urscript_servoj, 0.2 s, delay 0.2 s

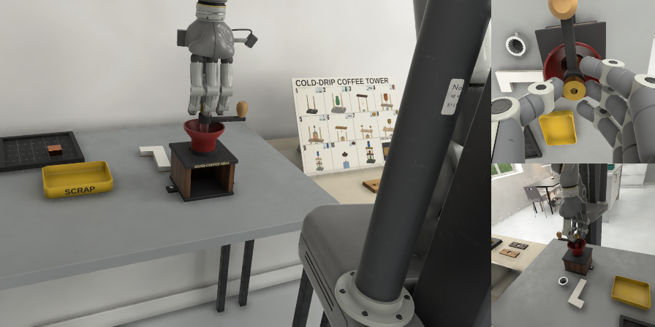R joints -5 19 37 99 -35 78 -161, 485 299 205, 0 0 -100, -100 -8 0, 21, tips 0 -22 176, 30 16 177, 0 22 179, -30 16 176. Torso joints 668. Camera -400 409 491, 88 -21 -43, -19 -98 9
servoj([-0.0819, 0.3391, 0.6498, 1.7287, -0.6038, 1.3528, -2.8086])
rq_move(219)
set_thumb([0.000, -0.022, 0.176])
set_index([0.030, 0.016, 0.177])
set_middle([0.000, 0.022, 0.179])
set_ring([-0.030, 0.016, 0.176])
set_torso([0.668])

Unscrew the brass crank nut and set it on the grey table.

servoj([-0.0883, 0.3344, 0.6412, 1.7236, -0.6005, 1.3617, -2.7624])
rq_move(216)
set_thumb([0.000, -0.024, 0.176])
set_index([0.030, 0.017, 0.177])
set_middle([0.000, 0.024, 0.179])
set_ring([-0.030, 0.017, 0.176])
